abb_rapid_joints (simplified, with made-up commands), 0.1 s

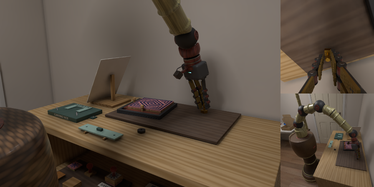R joints 1 43 26 63 -16 30 28, 835 -43 54, 32 -14 -94, 28 96 -4, 18. Torso joints 281. Base. Camera 14 -480 319, 70 68 -24, 69 -72 -1
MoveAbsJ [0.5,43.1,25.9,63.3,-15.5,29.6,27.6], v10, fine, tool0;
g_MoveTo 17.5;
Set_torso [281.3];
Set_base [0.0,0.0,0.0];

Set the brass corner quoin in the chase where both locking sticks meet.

g_MoveTo 7.7;
